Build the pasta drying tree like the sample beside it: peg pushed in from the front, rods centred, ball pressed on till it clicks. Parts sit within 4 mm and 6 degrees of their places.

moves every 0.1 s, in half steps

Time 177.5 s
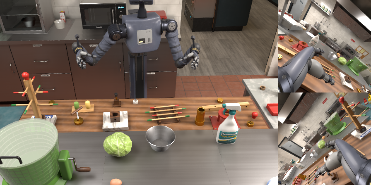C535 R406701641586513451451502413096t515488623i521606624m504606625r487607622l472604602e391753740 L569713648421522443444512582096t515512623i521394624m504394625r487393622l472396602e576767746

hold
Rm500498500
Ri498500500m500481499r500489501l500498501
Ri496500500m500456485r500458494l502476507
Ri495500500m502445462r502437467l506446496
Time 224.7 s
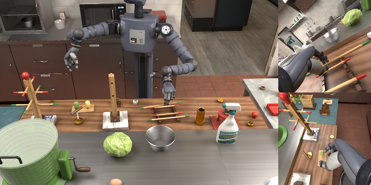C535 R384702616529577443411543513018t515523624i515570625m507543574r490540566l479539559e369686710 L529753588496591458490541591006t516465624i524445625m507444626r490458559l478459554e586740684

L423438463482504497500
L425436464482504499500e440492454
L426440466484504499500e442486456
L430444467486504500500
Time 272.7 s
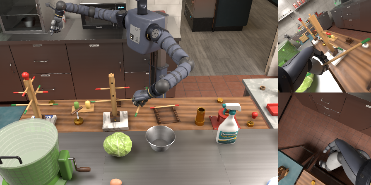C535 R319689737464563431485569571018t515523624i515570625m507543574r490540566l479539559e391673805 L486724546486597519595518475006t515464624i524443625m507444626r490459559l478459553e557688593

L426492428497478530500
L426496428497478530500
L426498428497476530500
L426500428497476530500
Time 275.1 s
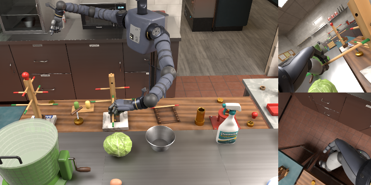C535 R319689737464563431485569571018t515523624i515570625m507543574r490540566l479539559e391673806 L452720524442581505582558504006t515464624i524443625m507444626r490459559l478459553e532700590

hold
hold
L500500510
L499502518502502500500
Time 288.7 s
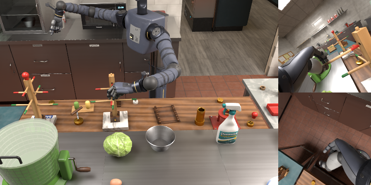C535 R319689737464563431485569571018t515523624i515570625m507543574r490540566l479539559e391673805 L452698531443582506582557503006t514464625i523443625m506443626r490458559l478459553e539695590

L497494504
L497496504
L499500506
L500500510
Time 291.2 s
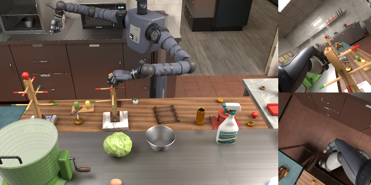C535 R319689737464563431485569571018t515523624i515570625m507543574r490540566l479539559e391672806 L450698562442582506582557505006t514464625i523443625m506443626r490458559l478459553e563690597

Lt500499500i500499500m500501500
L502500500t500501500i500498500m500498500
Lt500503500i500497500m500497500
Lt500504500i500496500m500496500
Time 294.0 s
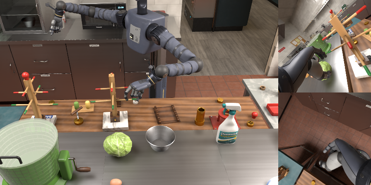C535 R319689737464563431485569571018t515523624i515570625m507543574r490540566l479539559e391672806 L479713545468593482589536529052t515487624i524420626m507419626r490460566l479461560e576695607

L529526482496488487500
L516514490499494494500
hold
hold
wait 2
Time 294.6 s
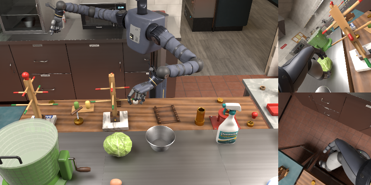C535 R319689737464563431485569571018t515523624i515570625m507543574r490540566l479539559e391672806 L482716543473594480589533532052t515487624i524420626m507419626r490460566l479461560e577696608

hold
hold
L498500500
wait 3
B500500503
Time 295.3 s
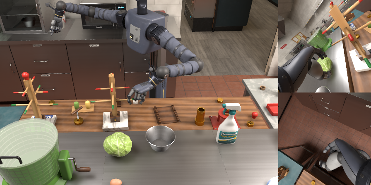C535 R319689737464563431485569571018t515523624i515570625m507543574r490540566l479539559e391672806 L482716543473594480589533532052t515487624i524420626m507419626r490460566l479461560e577696608

B500500511
B500500523
R501500496 L502500498 B500500536
L504500499 B500500547
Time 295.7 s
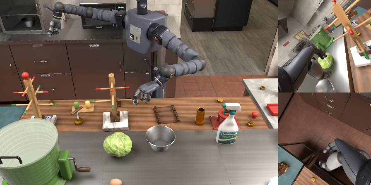C535 R318689726469563429481570569018t515523624i515570625m507543574r490540566l479539559e386673798 L494716542475594478587532538052t515487624i524420626m507419626r490460566l479461560e584696613

B500500557
R503498496 L504500499 B500500564
B500500569
L502500500 B500500573
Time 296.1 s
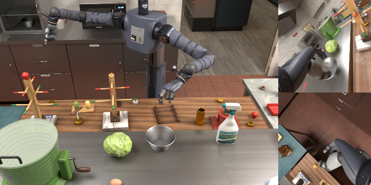C535 R322689689483563424468569564018t515523624i515570625m507543574r490540566l479539559e374673773 L529716543479594473578533554052t515487624i524420626m507419626r490460566l479461560e604696630

B500500575
R500500500 B500500575
B500500573
B500500569
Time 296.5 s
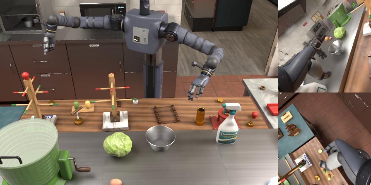C535 R334689647501563422454569555018t515523624i515570625m507543574r490540566l479539559e366673741 L570716553486594469563533570052t515487624i524420626m507419626r490460566l479461560e622696655

B500500562
B500500554
R497500504 B500500544
L496500499 B500500534
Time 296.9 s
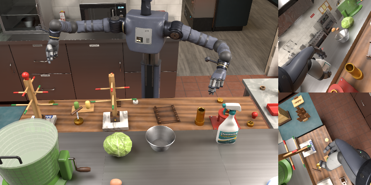C535 R350689619514563424445569547018t515523624i515570625m507543574r490540566l479539559e365673717 L598716567491594467550533580052t515487624i524420626m507419626r490460566l479461560e632696676

B500500522
R498500502 B500500510
R497500504 L496498499
hold
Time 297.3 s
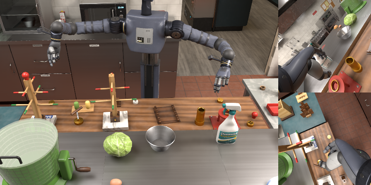C535 R354689613517563424443569545018t515523624i515570625m507543574r490540566l479539559e365673712 L604716570492594467547533582052t515487624i524420626m507419626r490460566l479461560e634696681

hold
hold
hold
L512508502501496496500
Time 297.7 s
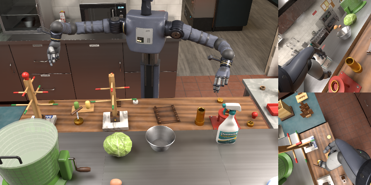C535 R354689614517563424443569545018t515523624i515570625m507543574r490540566l479539559e365673712 L604716570493594467547533582052t515487624i524420626m507419626r490460566l479461560e634696681

L524516502503492492500
L544530505506484489500
L562544506507478483500
L572552505507476479500
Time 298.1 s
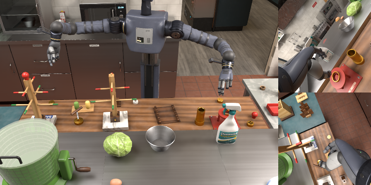C535 R354689614517563424443569545018t515523624i515570625m507543574r490540566l479539559e365673712 L613722571505595470540526588052t515487624i524420626m507419626r490460566l479461560e634697683

L576554506508474477500
L576554506508474477500
L576552506510474477500
L576554506510474477500e503488494
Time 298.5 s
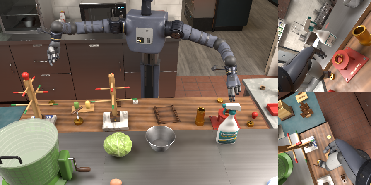C535 R354689614517563424443569545018t515523624i515570625m507543574r490540566l479539559e365673712 L631734573526594480525514596052t515487624i524420626m507419626r490460566l479461560e634697684

L576554506508474477500e504488490
L576554506508474477500
L576552504508474477500
L576552504508474477500
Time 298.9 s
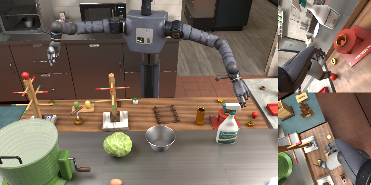C535 R354689614517563424443569545018t515523624i515570625m507543574r490540566l479539559e365673712 L649746574545589492507505600052t515487624i524420626m507419626r490460566l479461560e635694681

L574554504507476479500
L564550504507480483500
L550544504504486486500
L532534503501492492500
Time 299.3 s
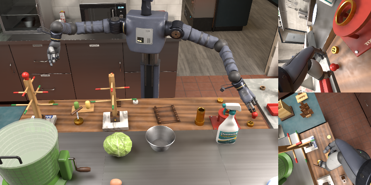C535 R354689613517563424443569545018t515523624i515570625m507543574r490540566l479539559e365673712 L664757575556582504492500600052t515487624i524420626m507419626r490460566l479461560e633697675

L516522503500498498500
L506508501
hold
hold
hold
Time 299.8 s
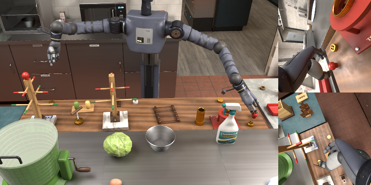C535 R354689614517563424443569545018t515523624i515570625m507543574r490540566l479539559e365673712 L666760576557582505491500600052t515487624i524420626m507419626r490460566l479461560e632699674

hold
L502502500
hold
hold
hold
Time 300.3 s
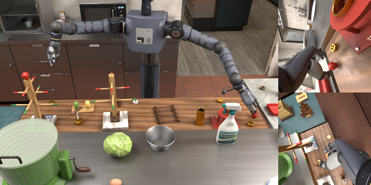C535 R354689614517563424443569545018t515523624i515570625m507543574r490540566l479539559e365673712 L666760576557582505491500600052t515487624i524420626m507419626r490460566l479461560e632699674

L508512501
L516524503
L520530503
L522530501
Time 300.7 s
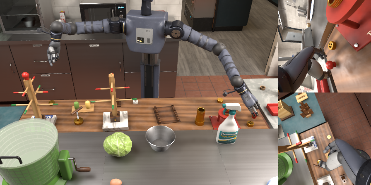C535 R354689614517563424443569545018t515523624i515570625m507543574r490540566l479539559e365673712 L670765576557582505491500600052t515487624i524420626m507419626r490460566l479461560e631701674

L520528501
L516522503
L510514502
L506508501
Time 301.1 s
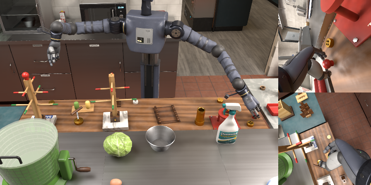C535 R354689614517563424443569545018t515523624i515570625m507543574r490540566l479539559e365673712 L673770576557582505491500600052t515487624i524420626m507419626r490460566l479461560e629704672

L502504500
hold
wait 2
Lt500495501i500505500m500505500
hold
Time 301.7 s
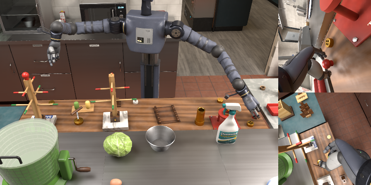C535 R354689614517563424443569545018t515523624i515570625m507543574r490540566l479539559e365673712 L673770576557582505491500600050t515486624i524421626m507420626r490460566l479461560e629705672

Lt500495500i500505500m500505500
Lt500495500i500506500m500506500
Lt500495500i500506500m500506500
Lt500496500i500506500m500506500
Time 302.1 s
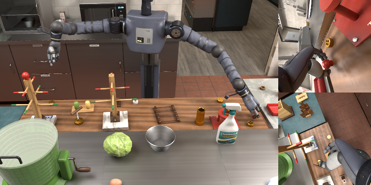C535 R354689614517563424443569545018t515523624i515570625m507543574r490540566l479539559e365673712 L673770576557582505491500600036t515479625i524429626m507428626r490460566l479461560e629705672

Lt500495500i500506500m500506500
Lt500499500i500501500m500506500
Lt500492499i500504499m500503499l500500499
Lt502478494i499510497m499508496r500499498l500499498
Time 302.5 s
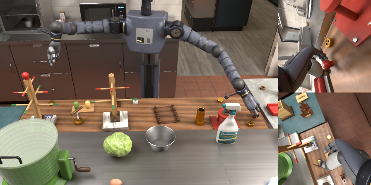C535 R354689614517563424443569545018t515523624i515570625m507543574r490540566l479539559e365673712 L673770576557582505491500600032t515479625i524432626m507432626r490460566l479461560e629705672

Lt503466489i498516495m499513494r500500497l501500497
Lt502473491i498513496m499511495r500500497l501499497
Lt502473492i498515496m500512496r500500497
Lr500500497l501500498
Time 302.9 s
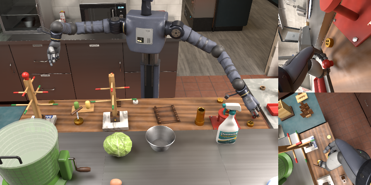C535 R354689614517563424443569545018t515523624i515570625m507543574r490540566l479539559e365673712 L673770576557582505491500600029t515477624i524432626m506433625r490460563l479460556e629705672

Lt503472491m500513495r500500497l500500498
Lt504471491r500500497l500500498
Lt504470490i498516495m499514495r500499497l500500498
L500494500t504469490r500499497l500499498
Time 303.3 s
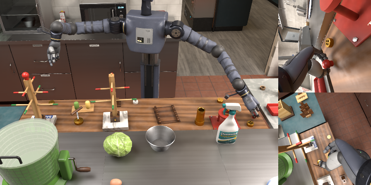C535 R354689614517563424443569545018t515523624i515570625m507543574r490540566l479539559e365673712 L673770576557582505491500600029t515477625i524433626m506433625r490460559l479460554e629705672

L500486500t504469489m500514494l500499498
L498468500501502504500t504468489i497517495m500514494r500499498
L492448501503506509500t504467488l500499499
L484438499503510517500t504466487i496518494m499515494r500499499l500499499
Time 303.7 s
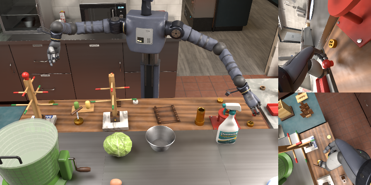C535 R354689613517563424443569545018t515523624i515570625m507543574r490540566l479539559e365673712 L672763576555584505493499600029t515476625i525433626m506433625r490459557l478459552e632698673

L474442500506516525500t504465487i497519494m500516494r499498499
L468446497505518529500t504464486i497520493m500517493
L468450495505520531500
L468450495507520532500
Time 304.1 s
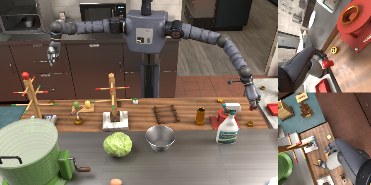C535 R354689614517563424443569544018t515523624i515570625m507543574r490540566l479539559e365673712 L665752576537593502507495600028t515476625i525433626m507433625r490457556l478458551e635685674

L466450497507520532500
L456450495503524529500
L446452495502526527500
L436454496500528524500
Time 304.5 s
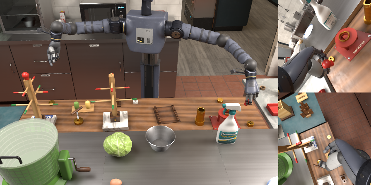C535 R354689614517563424443569545018t515523624i515570625m507543574r490540566l479539559e365673712 L655741575517599501526495596028t515476625i525433626m507433625r490457556l478458551e635685673

L428458497499532522500
L420462495497532518500
L414462494494532515500
L410464496492534513500e499504496
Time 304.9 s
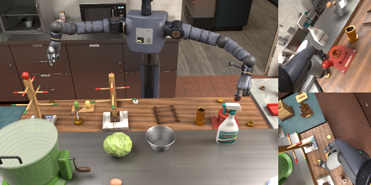C535 R354689614517563424443569545018t515523624i515570625m507543574r490540566l479539559e365673712 L637732573502600496549502587028t515476625i525433626m507433625r490457556l478458551e635686672

L406466495490534511500e499500494
L404468493491534509500e497498491
L402472494489534508500e498498488
L402472494487534508500e498494486
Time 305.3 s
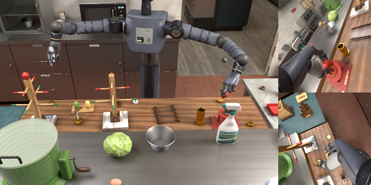C535 R354689614517563424443569545018t515523624i515570625m507543574r490540566l479539559e365672712 L615725572494599489570512570028t515476625i525433626m507433625r490457556l478458551e634686670

L400474494487534508500
L400474492487534508500
L400476492487534506500
L398478492485534506500
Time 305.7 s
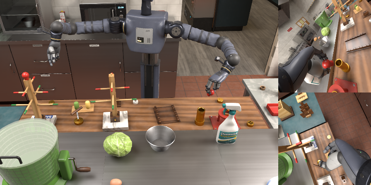C535 R354689614517563424443569545018t515523624i515570625m507543574r490540566l479539559e365673712 L592719570485597482585522548028t515476625i525433626m507433625r490457556l478458551e632687665

L398478492485532506500
L398476494485532506500
L398476494485532504500
L398476494485532504500
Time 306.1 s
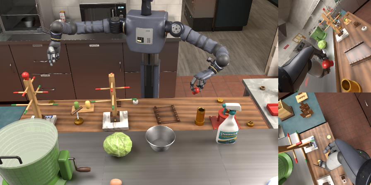C535 R354689613517563424443569545018t515523624i515570625m507543574r490540566l479539559e365673712 L569714569477594476593529522028t515476625i525433626m507433625r490457556l478458551e625697655

L398474494487532504500
L397474496487530504500
L397474496486530502500
L397472496486528502500
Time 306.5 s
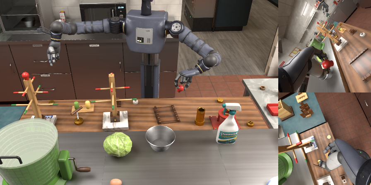C535 R354689613517563424443569545018t515523624i515570625m507543574r490540566l479539559e365673712 L546708568469591472595532496028t515476625i525433626m507433625r490457556l478458551e613703642

L397470496488528502500
L399470498488526500500t505464486m499516493e438498444
L399470498488524500500e437492448
L399468498488522500500e433488449
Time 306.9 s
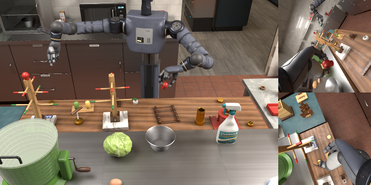C535 R354689613517563424443569545018t515523624i515570625m507543574r490540566l479539559e365673712 L523702567463588471592530474028t516476625i524433626m506433625r490457556l478458551e599703630

L399466500488522500500
L400464502486520498500
L400462504486518496500
L400460504486514496500
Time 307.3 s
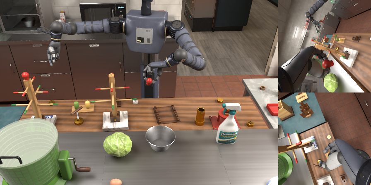C535 R354689613517563424443569545018t515523624i515570625m507543574r490540566l479539559e365673712 L500694567460586469587525457028t516476625i524433626m506433625r490457556l478458551e582699619

L402458507487512494500
L403456509487510494500
L403454509485508494500
L403452509485506492500
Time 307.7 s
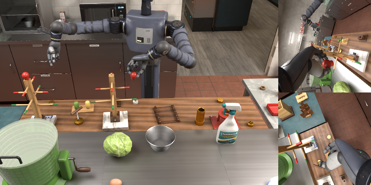C535 R354689613517563424443569545018t515523624i515570625m507543574r490540566l479539559e365673712 L478684569461585463584516448028t516476625i524433626m506433625r490457556l478458551e565690613

L403452511485506492500
L403454511485506492500
L405456511485506492500
L421470510489506494500
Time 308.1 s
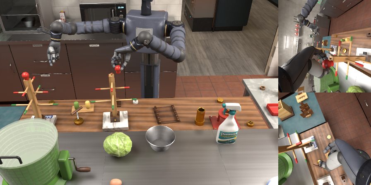C535 R354689613517563424443569545018t515523624i515570625m507543574r490540566l479539559e365673712 L457674571466583456582504443028t516476625i524433626m506433625r490457556l478458551e546677611

L444492507490504496500
L469506503
L492512501
L502512498
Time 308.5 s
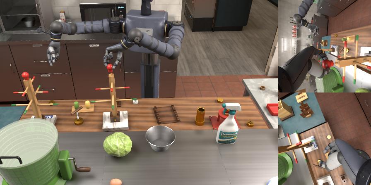C535 R354689614517563424443569545018t515523624i515570625m507543574r490540566l479539559e365673712 L448674572466582453581500442028t516476625i524433626m506433625r490457556l478458551e539675612

hold
hold
hold
L500502502500502498500
